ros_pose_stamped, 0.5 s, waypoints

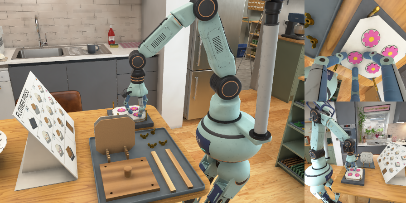R 391 -63 1009, -1 0 -100, 9 -100 0, 46, tips 0 -31 147, 27 16 147, -26 15 146. Base. Camera 654 996 1545, -28 -87 -40, -96 29 2
pose: {position: {x: 0.3914, y: -0.0629, z: 1.0092}, orientation: {x: 0.999, y: 0.044, z: -0.005, w: 0.001}}
gripper: {position: 0.0459}
thumb: {thumb_x: 0.0000, thumb_y: -0.0312, thumb_z: 0.1467}
index: {index_x: 0.0270, index_y: 0.0158, index_z: 0.1471}
middle: {middle_x: -0.0263, middle_y: 0.0150, middle_z: 0.1464}
base: {forward: 0.0000, left: 0.0000, turn_left: 0.000}

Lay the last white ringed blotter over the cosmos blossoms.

pose: {position: {x: 0.3914, y: -0.0628, z: 1.0522}, orientation: {x: 0.999, y: 0.044, z: -0.005, w: 0.001}}
thumb: {thumb_x: 0.0000, thumb_y: -0.0313, thumb_z: 0.1467}
index: {index_x: 0.0272, index_y: 0.0158, index_z: 0.1471}
middle: {middle_x: -0.0261, middle_y: 0.0147, middle_z: 0.1464}
base: {forward: -0.0002, left: -0.0001, turn_left: 0.000}
